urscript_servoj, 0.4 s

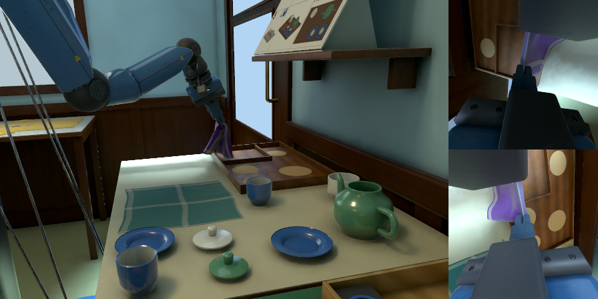R joints -37 21 90 -6 -85 -54, 549 106 917, 41 17 -90, 91 -4 41, 2. L joints 4 8 108 13 -93 -96, 554 199 915, 39 -20 -90, -91 5 -41, 2. Torso joints 701. Base. Camera 334 -937 1088, 20 95 -24, 98 -22 -3
servoj([-0.6450, 0.3608, 1.5738, -0.1134, -1.4911, -0.9367]) # right
rq_move(250) # right
servoj([0.0733, 0.1375, 1.8843, 0.2321, -1.6262, -1.6786]) # left
rq_move(248) # left
set_torso([0.701])
set_base([0.000, 0.000, 0.0000])

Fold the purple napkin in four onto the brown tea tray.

servoj([-0.5926, 0.4922, 1.2601, -0.1245, -1.0430, -1.0560]) # right
rq_move(252) # right
servoj([0.1341, 0.2412, 1.6498, 0.2721, -1.2583, -1.7668]) # left
rq_move(255) # left
set_base([0.000, 0.000, 0.0002])
